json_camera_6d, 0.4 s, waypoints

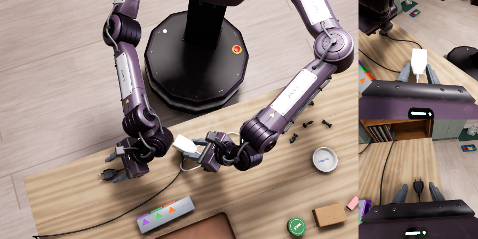R -199 151 1184, -69 44 58, -36 -90 25, 56. L 39 89 1196, -67 -4 74, 49 -78 40, 41. Camera 1236, 4 -28 -96
{"right": {"position": [-0.199, 0.151, 1.184], "rotation": [-0.631, 0.036, -0.775, -0.359, -0.899, 0.250], "gripper": 0.056}, "left": {"position": [0.039, 0.089, 1.196], "rotation": [-0.558, -0.628, -0.542, 0.487, -0.777, 0.399], "gripper": 0.041}}

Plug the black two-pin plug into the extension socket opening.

{"right": {"position": [-0.209, 0.166, 1.214], "rotation": [-0.630, 0.037, -0.776, -0.362, -0.898, 0.250], "gripper": 0.056}, "left": {"position": [0.039, 0.088, 1.196], "rotation": [-0.558, -0.628, -0.542, 0.486, -0.777, 0.399], "gripper": 0.031}}
